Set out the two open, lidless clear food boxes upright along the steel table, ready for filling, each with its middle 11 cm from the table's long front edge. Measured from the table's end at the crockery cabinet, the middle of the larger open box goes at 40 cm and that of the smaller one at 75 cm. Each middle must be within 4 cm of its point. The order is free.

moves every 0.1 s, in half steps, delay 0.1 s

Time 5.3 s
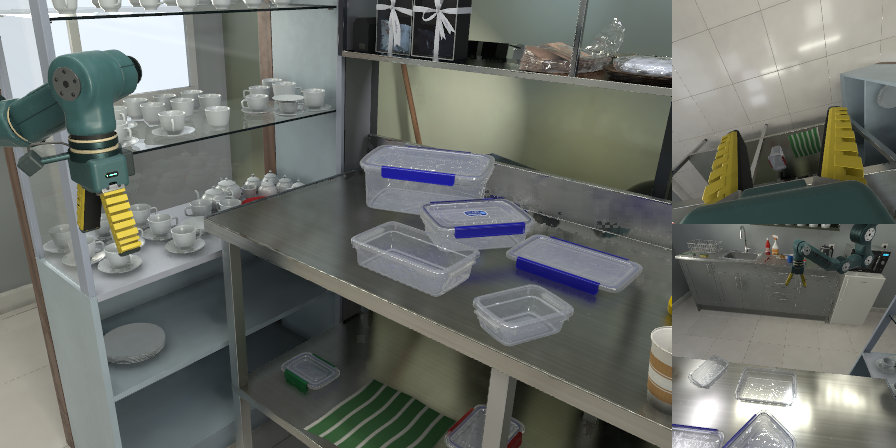C523 R417592448500600500428500570092e357557485

hold
B500497500
B500490500
B500480500
B500470501
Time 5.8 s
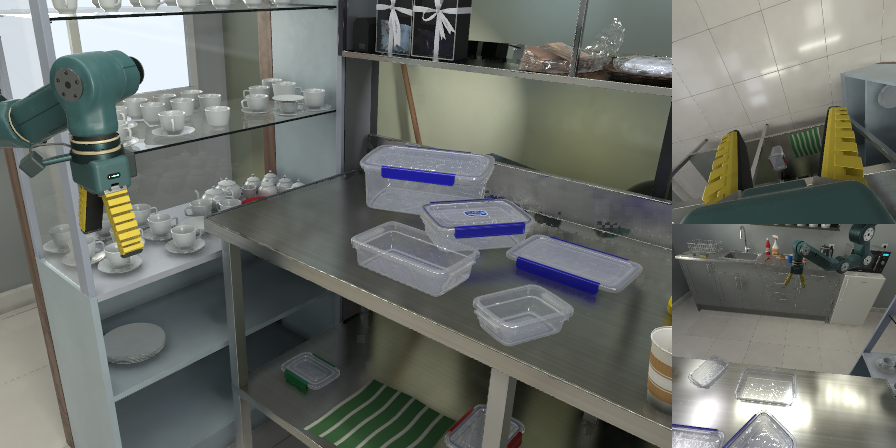C523 R419592446500600500428500570092e358557484

B500461501
B500453501
B500446501
B500441501
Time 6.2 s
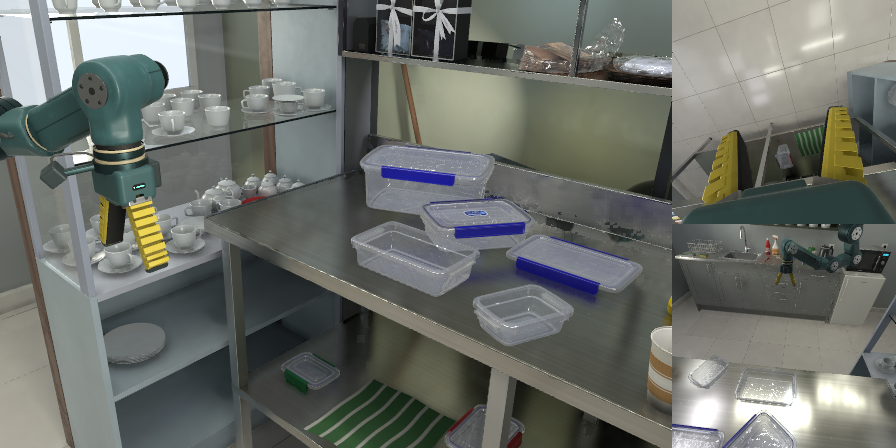C523 R432592433500600500428500569092e369557473

B500437501
B500434501
B500432501
B500433501
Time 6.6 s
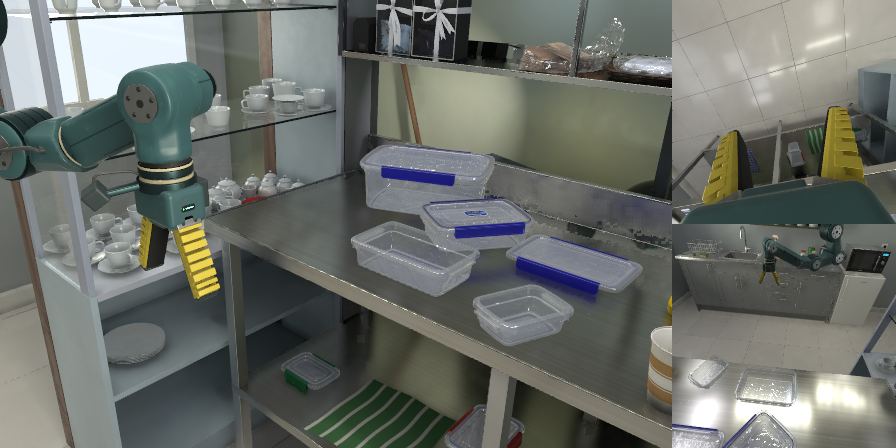C523 R453592414500600500428500569092e389557454

B500435502
B500438502
B500442501
B500448500
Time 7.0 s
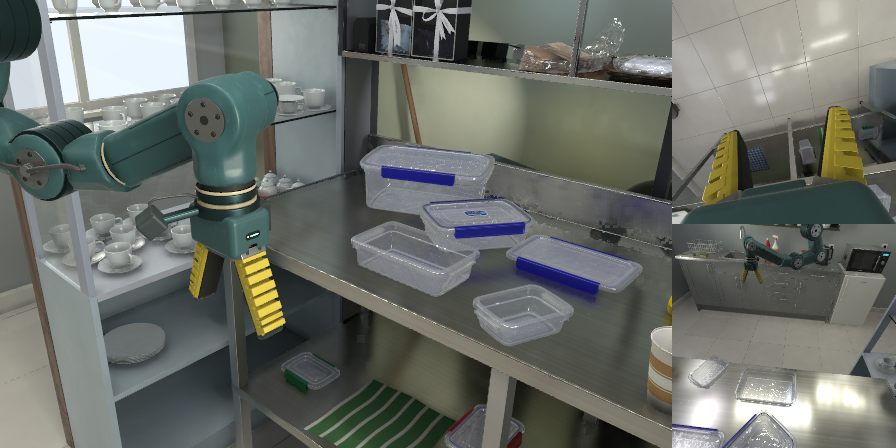C523 R473592395500600500428500569092e410557434

B500456501
B499464501
B499473501
B500482500
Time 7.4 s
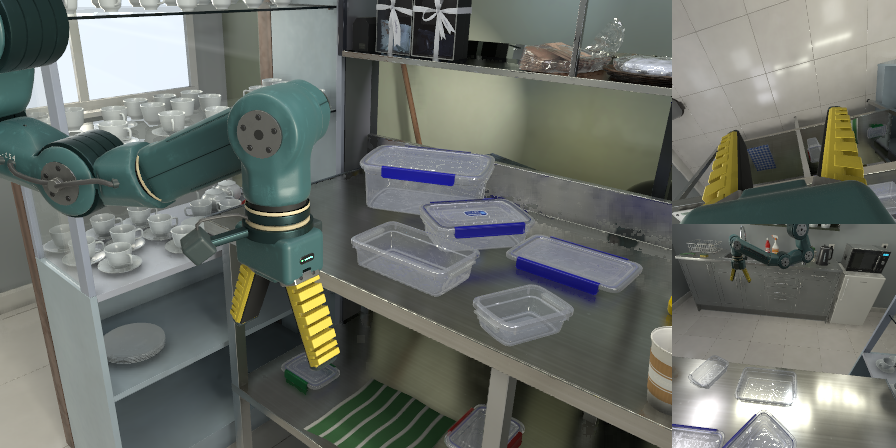C523 R487592382500600500427500569092e425557420

B501492500
hold
hold
hold
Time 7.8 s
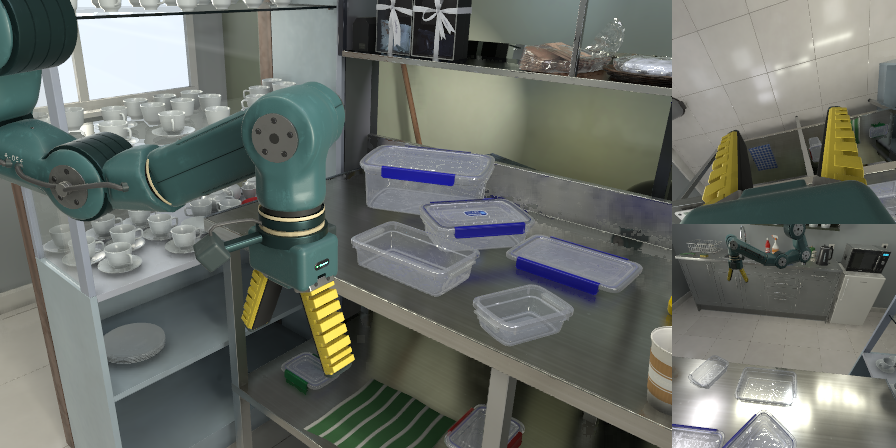C523 R489592380500600500427500569092e428557417

hold
hold
R507496530501490497497
R516492564499482494493
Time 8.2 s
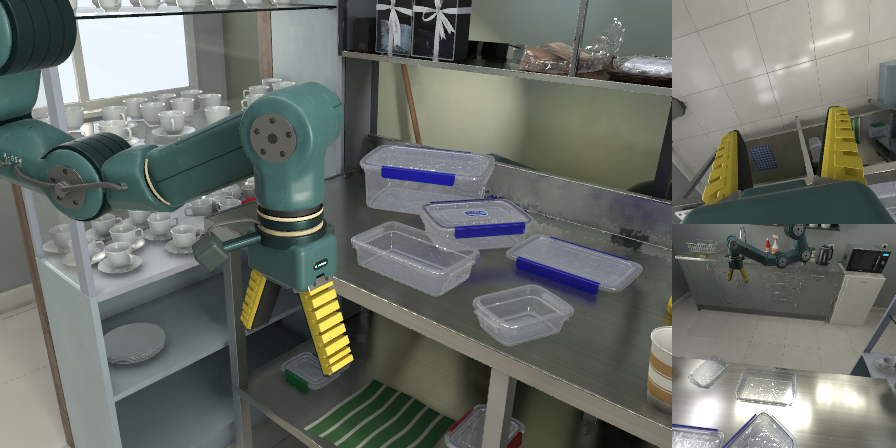C523 R489592381500600500427500568092e428557417

R523488587500476491500
R526486597501472493495
R527486603501468493500
R525486604502468490496
